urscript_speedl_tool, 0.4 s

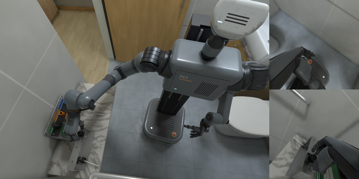R -315 758 151, -3 99 -11, -27 -12 -96, 40, tips 17 19 124, 26 75 125, 6 75 124, -13 40 66. L 387 1037 216, -76 64 11, -54 -72 43, 96, tips 17 13 122, 29 -106 123, 6 -107 125, -18 -107 121. Base. Camera 1700, -1 87 48, 100 2 0

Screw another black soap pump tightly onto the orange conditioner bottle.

speedl(in_tool([0.001, -0.005, 0.043, 0.00, 0.00, 0.00]), a=5) # right
rq_move(196) # right
set_thumb([0.000, 0.017, 0.000]) # right
set_index([-0.003, -0.025, 0.000]) # right
set_middle([0.000, -0.022, 0.002]) # right
set_ring([0.000, 0.000, 0.000]) # right
speedl(in_tool([0.000, 0.000, 0.000, 0.00, 0.00, 0.00]), a=5) # left
rq_move(0) # left
set_thumb([0.000, 0.000, 0.000]) # left
set_index([0.000, 0.000, 0.000]) # left
set_middle([0.000, 0.000, 0.000]) # left
set_ring([0.000, 0.000, 0.000]) # left
set_base([0.000, 0.000, 0.000])
